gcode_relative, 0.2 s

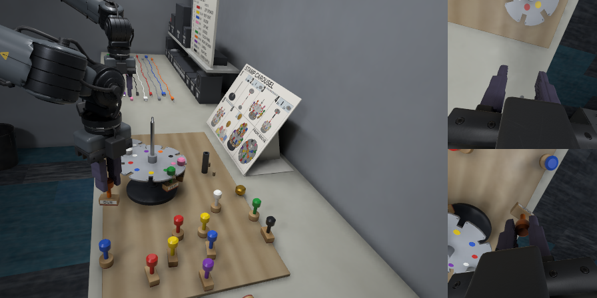R 158 -305 153, 1 1 -100, -74 -68 -1, 21. L 143 203 169, 0 0 -100, -98 -20 0, 42. Base. Camera 246 -852 537, 23 85 -48, 97 -20 11

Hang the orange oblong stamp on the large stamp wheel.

T1 G91 G1 X-2.9 Y14.5 Z14.1 A-0.2 B-0.2 C6.4 S0.0
